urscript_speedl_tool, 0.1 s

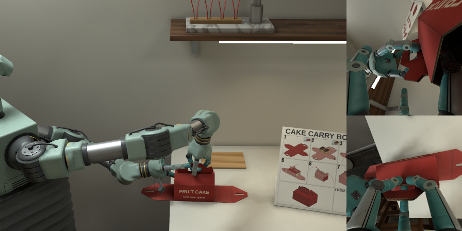R 83 996 1383, -14 98 13, 68 19 -70, 10, tips 0 -13 147, 11 6 146, -11 6 147. L 51 961 1389, 98 -19 5, 19 98 10, 142, tips 0 82 147, 71 -41 146, -72 -41 146. Base. Camera 1102, 0 48 88, 100 0 0

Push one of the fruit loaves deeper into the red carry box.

speedl(in_tool([0.000, 0.000, 0.000, 0.00, 0.00, 0.00]), a=5) # right
rq_move(255) # right
set_thumb([0.000, 0.000, 0.000]) # right
set_index([0.008, 0.010, 0.004]) # right
set_middle([0.000, 0.000, 0.000]) # right
speedl(in_tool([0.002, -0.008, -0.039, 0.00, 0.04, 0.00]), a=5) # left
rq_move(0) # left
set_thumb([0.000, 0.000, 0.000]) # left
set_index([0.000, 0.000, 0.000]) # left
set_middle([0.000, 0.000, 0.000]) # left
set_base([0.000, 0.000, 0.00])
